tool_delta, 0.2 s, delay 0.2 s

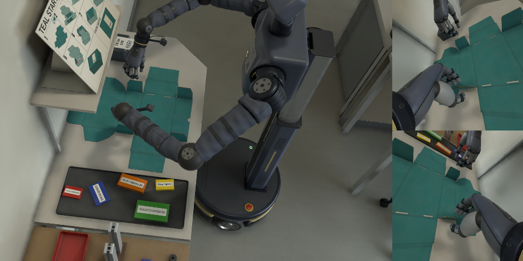R -121 1409 1215, 6 100 5, -45 7 -89, 30, tips 15 25 125, 21 69 125, 4 69 125, -12 70 122, -28 72 109. L -147 1409 945, 5 100 -6, 27 -7 -96, 29, tips 15 -25 124, 21 -69 126, 4 -69 125, -12 -70 122, -28 -72 109. Base. Camera 1531, 8 83 55, 99 -10 0

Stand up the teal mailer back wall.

R488517508493496457499t501500499i500500500r500500500l500500500 L488483508507495542501t500500500i500500500m500500500l500500500 B500500500
